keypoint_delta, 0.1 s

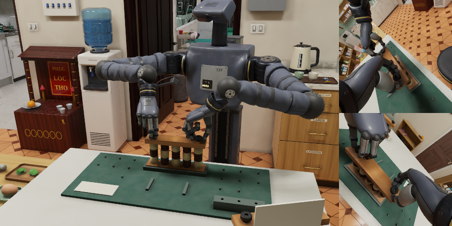R -68 481 1093, 0 100 1, 6 1 -100, 24, tips 10 27 124, 23 66 125, 7 66 125, -10 42 57, -22 42 51. L 94 481 1053, 1 100 -1, 91 -1 -40, 22, tips 22 -28 124, 24 -64 124, 5 -66 124, -10 -41 57, -22 -41 51. Base. Camera 630, -1 35 94, 100 2 0

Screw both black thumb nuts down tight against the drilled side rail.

R499502501483501497521500498t500499500i500503500m500502500r500500500l500500500 L501502499506500517490500486t501500500i500497500m500498500r500499500l500500500 B500500500
